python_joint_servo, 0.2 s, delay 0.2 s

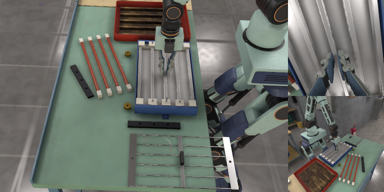R joints -14 25 -7 132 8 23 90, 378 51 39, 0 0 -100, -100 -1 0, 11. Torso joints 329. Base. Camera 476 982 941, -2 -66 -75, -100 -2 4
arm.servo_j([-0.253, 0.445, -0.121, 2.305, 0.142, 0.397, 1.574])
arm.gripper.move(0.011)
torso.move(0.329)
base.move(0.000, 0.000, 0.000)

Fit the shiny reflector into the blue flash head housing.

arm.servo_j([-0.245, 0.471, -0.112, 2.305, 0.150, 0.369, 1.565])
arm.gripper.move(0.000)
